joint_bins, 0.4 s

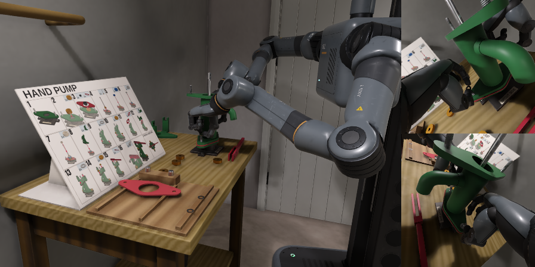R joints 68 71 -89 132 40 -42 67, 490 -54 74, -4 11 -99, 84 54 2, 14, tips 17 25 108, 26 67 109, 6 44 75, -13 40 67. L joints 14 45 -37 128 24 -58 35, 521 77 67, 15 -21 -97, -87 44 -23, 2, tips 17 -32 107, 25 -57 109, 6 -45 64, -13 -42 57. Torso joints 552. Base. Camera 395 1017 326, 13 -96 -26, -99 -14 1

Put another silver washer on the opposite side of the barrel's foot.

128 128 128 128 128 128 128 36 128 128 128 128 128 128 128 128 128 128 128 128 126 128 127 127 126 130 128 0 128 128 128 128 128 128 128 128 128 128 128 128 128 128 128 128
